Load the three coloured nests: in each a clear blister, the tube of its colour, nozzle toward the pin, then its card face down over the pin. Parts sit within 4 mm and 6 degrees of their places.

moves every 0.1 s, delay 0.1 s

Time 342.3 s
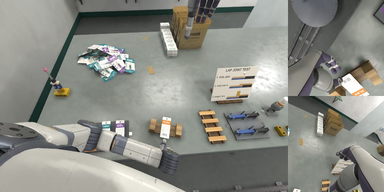C553 R538552359500600500541500591096t515488623i521606624m504606625r487607622l472604602e590513281 L526682310519545587510411544014t515468624i523439625m506439625r490460566l478461560e446623299

hold
hold
hold
L501502504
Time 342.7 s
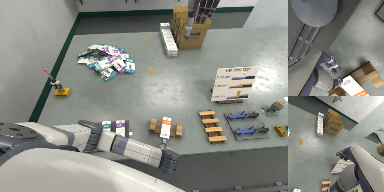C553 R538552359500600500541500591096t515488623i521606624m504606625r487607622l472604602e590513281 L527684310520545587510411544014t515468624i523439625m506439625r490460566l478461560e447624298

L503503509
L504503514
L504502516
L503501515
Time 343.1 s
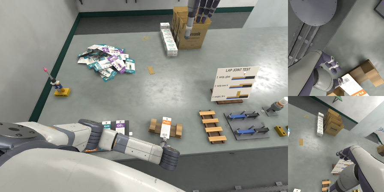C553 R538552359500600500541500591096t515488623i521606624m504606625r487607622l472604602e590513281 L528685314520545587510411544014t515468624i523439625m506439625r490460566l478461560e448623299

L503500511
L501500506
hold
hold
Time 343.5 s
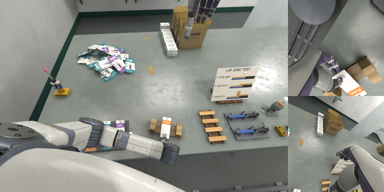C553 R538552359500600500541500591096t515488623i521606624m504606625r487607622l472604602e590513281 L529685318520545587510411544014t515468624i523439625m506439625r490460566l478461560e448622301

hold
Lt500495500i500505500m500504500
hold
Li500505500m500505500
Lt500496500i500506500m500505500
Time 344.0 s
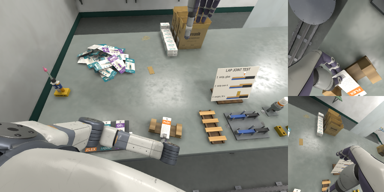C553 R538552359500600500541500591096t515488623i521606624m504606625r487607622l472604602e590513281 L528685318520545587510411544006t515464624i523443626m506442625r490460566l478461560e448622301

Lt500496500i500505500m500505500
Lt500496500i500505500m500505500
Lt500499500i500502500m500501500
Lt501495498i499503499m500501499r500500499l501500499
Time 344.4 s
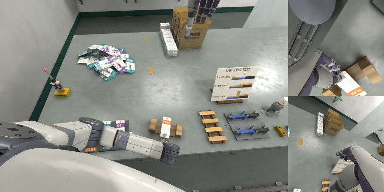C553 R538552359500600500541500591096t515488623i521606624m504606625r487607622l472604602e590513281 L528685318520545587510411544000t515462625i524447626m506447626r490460566l478461560e448622301

L501500500t501492497i499504498m500502498r500500497l501500497
Lt501490497i499504498m500504498
Lt501492498i499505499r500500497l501500497
Lr500500497l501500497
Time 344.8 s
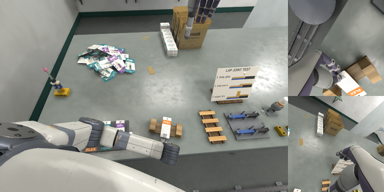C553 R538552359500600500541500591096t515488623i521606624m504606625r487607622l472604602e590513281 L529685318520545587510411544000t515460624i524448626m507447625r490460563l479461557e448622301

hold
L500497500502500500500i499505498r500500497l500500498
L500491500505500500500
L499482499509499498500
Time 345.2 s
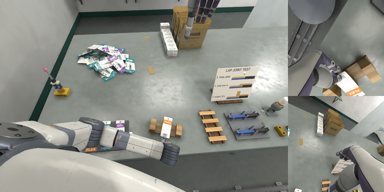C553 R538552359500600500541500591096t515488623i521606624m504606625r487607622l472604602e590513281 L529684318520544588510410543000t515461625i523450626m507448625r490460560l479461554e448622301

L497474499513499497500i500501499r500499499l500499499
L483471497515499497500
L469472496514498497500
L454481496509496498500t502491497i500499500r500499499l500499499
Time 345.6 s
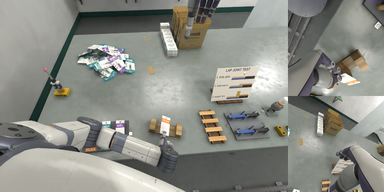C553 R538552359500600500541500591096t515488623i521606624m504606625r487607622l472604602e590513281 L524673317520527594506404527000t514462625i523452625m507447625r490459559l479460553e446622301

L447491496504495500500
L444498495500495501500
L444499495499495500500
L444498495499495500500
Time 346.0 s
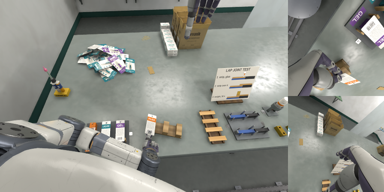C553 R538552359500600500541500591096t515488623i521606624m504606625r487607622l472604602e590513281 L504669315515523596504403523000t514462625i523451625m507447625r490459558l478459552e430619301

L444498495499495500500
L445498495498495501500
L445498495497495501500
L445498496497495500500e459470499
